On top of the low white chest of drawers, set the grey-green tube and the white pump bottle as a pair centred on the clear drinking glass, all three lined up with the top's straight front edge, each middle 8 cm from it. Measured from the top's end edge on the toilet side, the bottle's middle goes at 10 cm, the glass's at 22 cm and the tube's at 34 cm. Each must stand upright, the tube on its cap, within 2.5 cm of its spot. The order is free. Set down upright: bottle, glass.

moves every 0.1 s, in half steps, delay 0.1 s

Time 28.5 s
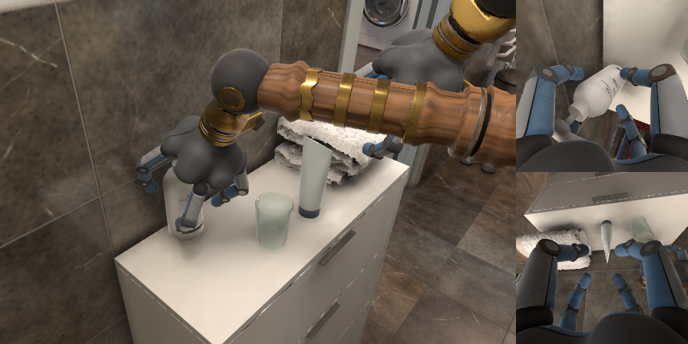C535 R546582405467587537406465499071t500454678i545500679m500545678r455500679e658535429 L469616401465588531594533512095t500557679i557500679m500443679r443500679e589552335

L498496500t500494500i495500500m500505500r505500500
L498496500t500494500
L498496500500502500500t500494500i495500500m500505500r505500500
L498496502t500494500i495500500m500505500r505500500
Lt500494500i495500500m500505500r505500500e490492503
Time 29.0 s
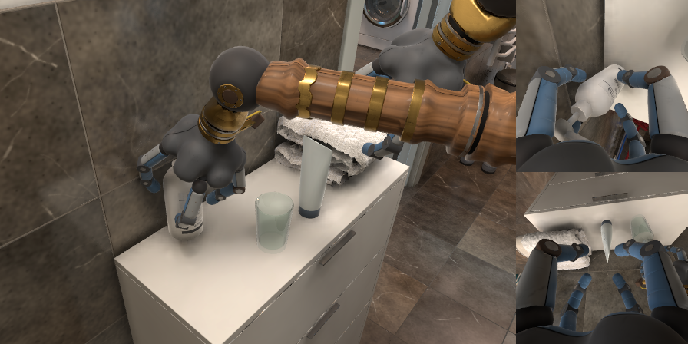C535 R546582405467587537406465499071t500454678i545500679m500545678r455500679e658535429 L468616401465588531594533512081t500549679i551500679m500449679r449500679e588552335

L500496500t500494500i495500500m500505500r505500500
L500494500t500494500i495500500m500505500r504500500
Lt500494500i495500500m500505500r505500500
Lt500499499i495500500m500499500r504500500
Lt500500499i501500500m500499500r504500500
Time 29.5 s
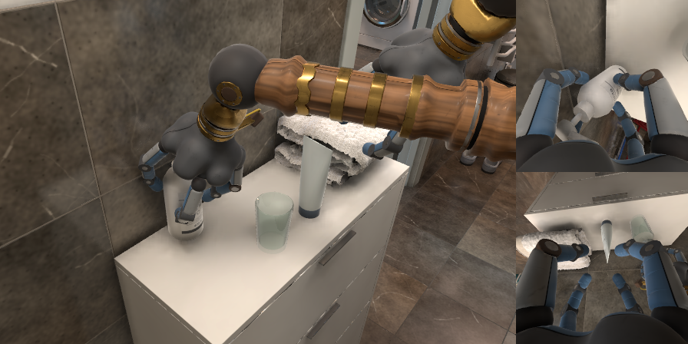C535 R546582405467587537406465499071t500454678i545500679m500545678r455500679e658536429 L468616402465588531594533512068t500542680i545500679m500454679r456500679e588551335

Lr505500500
Lt500496499i494500498m500505499r504500499
Lt500488496i482500494m500517494r515500494
L500498498t500481493i471500489m500527490r525500489
Lt500480492i469500487m500529488r528500487
L500496496
L502488496m502528488
